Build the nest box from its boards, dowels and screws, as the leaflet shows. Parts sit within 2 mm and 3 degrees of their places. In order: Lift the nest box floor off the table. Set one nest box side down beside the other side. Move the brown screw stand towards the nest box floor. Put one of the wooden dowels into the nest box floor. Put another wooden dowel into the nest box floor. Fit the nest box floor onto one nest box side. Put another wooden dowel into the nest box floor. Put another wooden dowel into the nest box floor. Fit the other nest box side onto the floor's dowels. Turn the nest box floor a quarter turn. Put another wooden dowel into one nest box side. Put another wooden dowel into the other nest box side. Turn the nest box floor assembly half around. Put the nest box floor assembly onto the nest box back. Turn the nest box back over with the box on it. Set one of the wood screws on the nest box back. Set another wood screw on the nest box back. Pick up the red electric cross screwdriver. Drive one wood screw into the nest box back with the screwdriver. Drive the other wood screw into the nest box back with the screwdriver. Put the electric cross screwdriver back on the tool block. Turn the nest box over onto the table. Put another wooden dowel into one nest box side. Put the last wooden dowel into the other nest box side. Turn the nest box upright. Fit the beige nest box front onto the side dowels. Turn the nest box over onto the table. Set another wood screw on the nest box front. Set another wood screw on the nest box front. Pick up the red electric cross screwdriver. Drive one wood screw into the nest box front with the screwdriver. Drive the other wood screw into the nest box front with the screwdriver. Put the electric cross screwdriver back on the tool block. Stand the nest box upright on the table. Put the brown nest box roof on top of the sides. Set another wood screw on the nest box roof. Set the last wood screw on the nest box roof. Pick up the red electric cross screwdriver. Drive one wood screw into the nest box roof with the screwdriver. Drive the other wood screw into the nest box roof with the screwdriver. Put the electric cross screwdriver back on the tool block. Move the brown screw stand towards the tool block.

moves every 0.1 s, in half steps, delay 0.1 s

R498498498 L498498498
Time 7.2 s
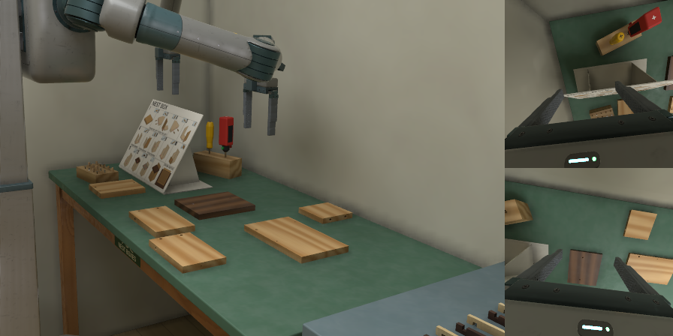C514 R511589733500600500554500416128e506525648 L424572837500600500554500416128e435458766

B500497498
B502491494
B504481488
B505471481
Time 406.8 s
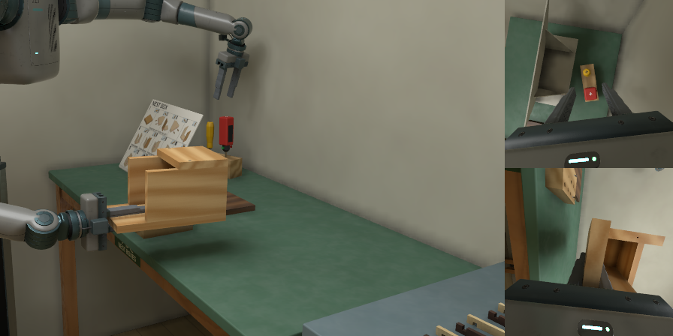C514 R448618606584502555502400501018e313586559 L478573820476595519562500578066e410492813

B510498514
B510498514
B510498514
B510498514
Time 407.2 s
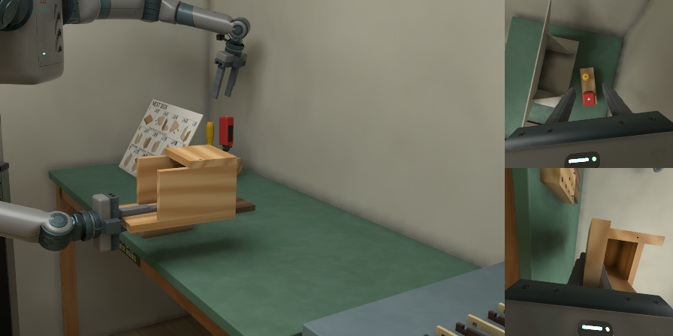C514 R454618609582501558501400500018e321586558 L476573825476595518559500581066e408492814

B510498513
B509498512
B507498511
B506498509
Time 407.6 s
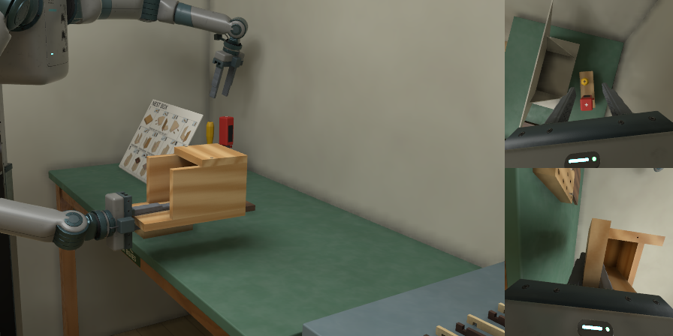C514 R459618612580501561501400500018e327586557 L474573828475595518556500583066e407492815

B505499506
R498490498505500493500 B503499504
hold
hold
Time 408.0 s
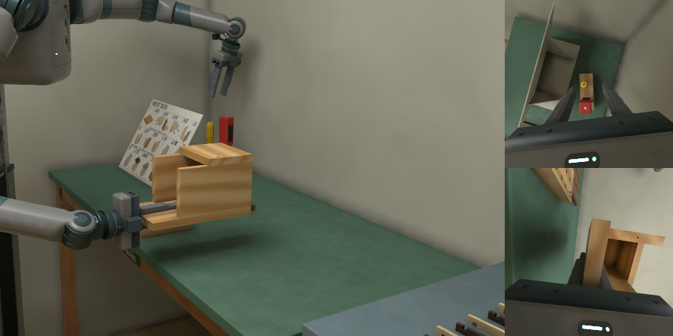C514 R462618614578501562501400500018e331586556 L472573830475595517555500584066e405492816

R498492498 B501500501
hold
B502500502
B502500503
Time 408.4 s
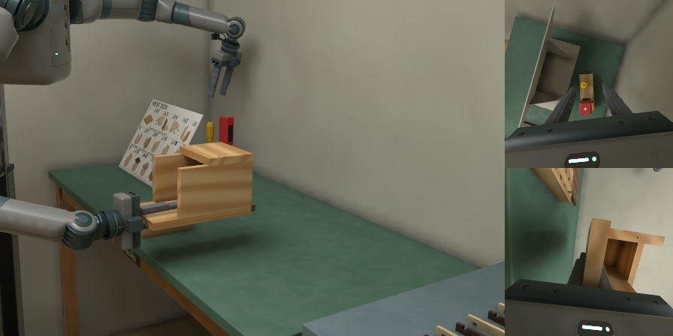C514 R462618615578501562501400500018e332587556 L472573831475595517554499584066e405492816

B503499504
B503499504
B504499505
B504499505
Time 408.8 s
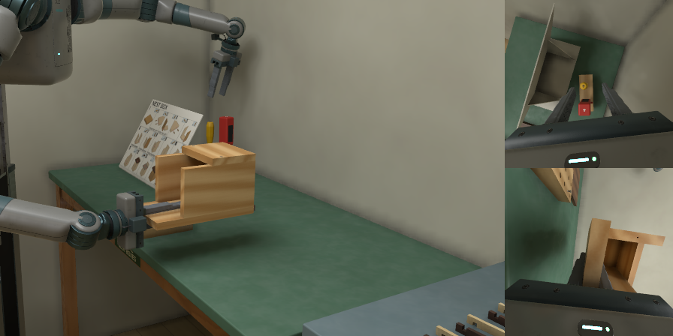C514 R464618616577501563501400500018e335587556 L471573832474595517554500584066e405492817

B504499506
B504499506
B505499507
B505499507
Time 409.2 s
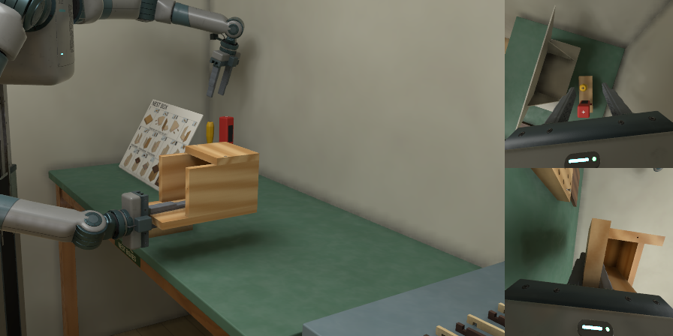C514 R467618617576501565501400500018e338587555 L470573834474595516552500585066e404492817

B505499507
B505499507
B505499507
B506499508
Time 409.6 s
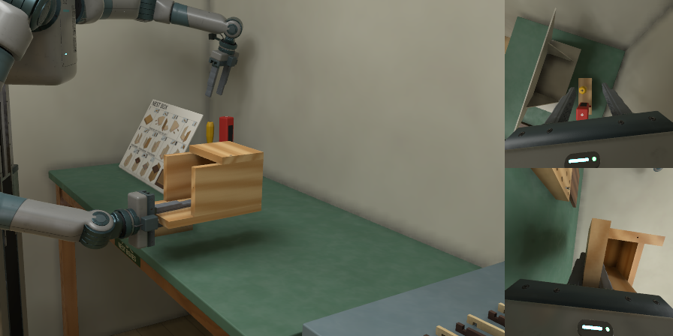C514 R470618620575501566501400500018e343587555 L468573836474595516550500586066e402492818

B506499508
B505499508
B505498507
B505498507
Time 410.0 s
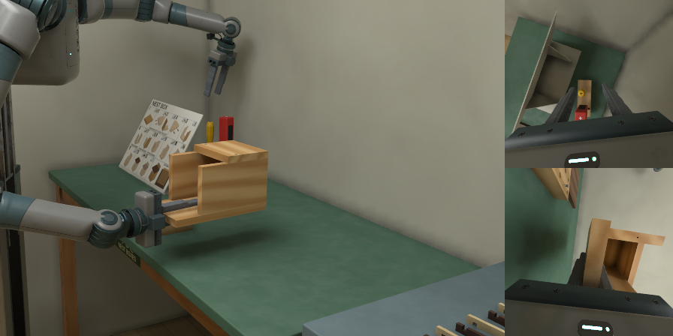C514 R473618622573501568501400500018e347587554 L467574838473595515548500588066e401492819

B505499507
B504499506
B505499506
B504499506
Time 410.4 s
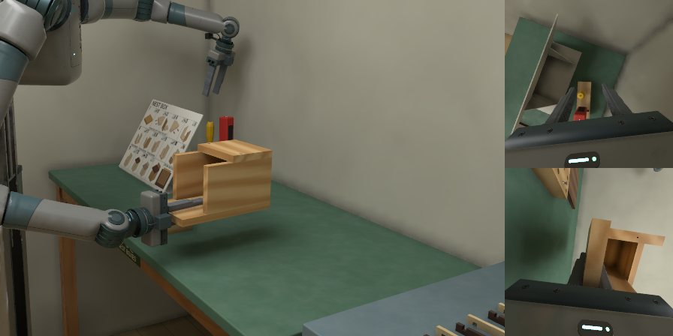C514 R475618624572501569501400500018e351587554 L465573840473595515547500588066e400492819

B504499505
B503499504
B503500504
B502500504
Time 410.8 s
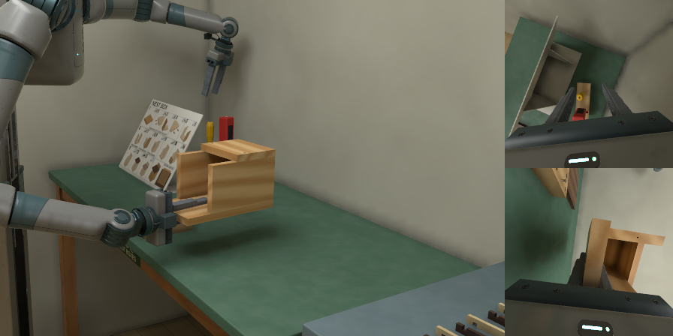C514 R478618625571501570501400500018e354587554 L464573841473595514545500589066e399492820

B502499503
hold
B501500501
hold
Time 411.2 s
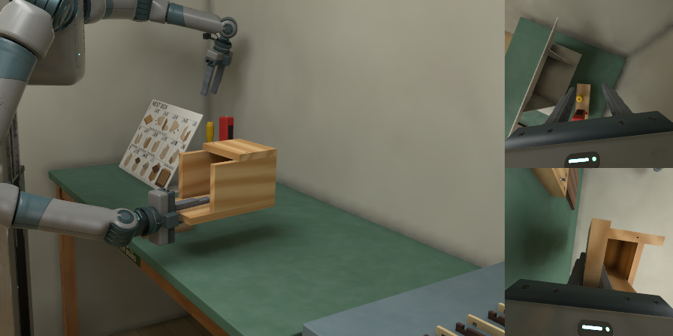C514 R478618626571501571501400500018e355587554 L463573842473595514545500590066e399492820

hold
R498494498 L497496497500502500500
L498486490496514501500
L500476480490530502500
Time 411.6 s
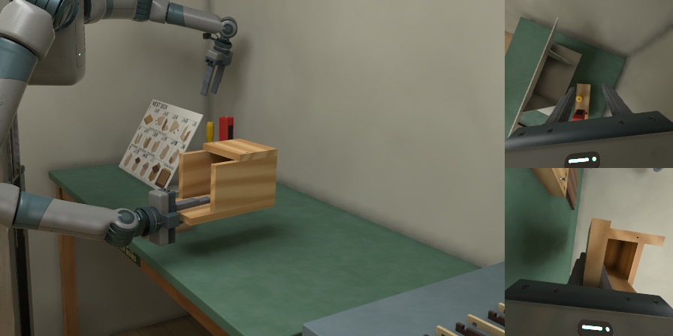C514 R479618627570501571501400500018e355587554 L463573842473595514545500589066e399492820

L500468463484548502500
L502468444482560502500
L502472428480568502500
L504478415478572503500
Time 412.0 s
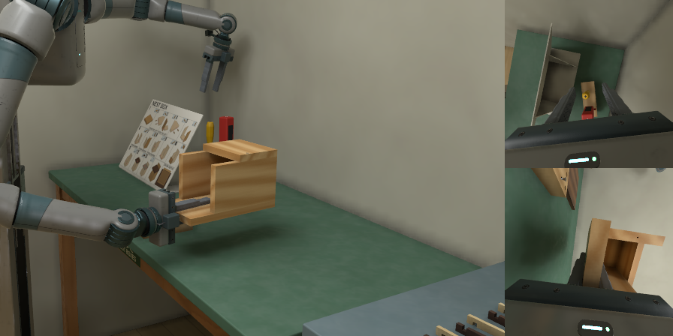C514 R479618626571501571501400500018e355587554 L464569836476596513567507574066e396491821

L506484407478572503500
Re502508516 L507488400480574502500e500492500
L505492394480574502500e506494499
Re500506518 L504496390480574500500e510492498
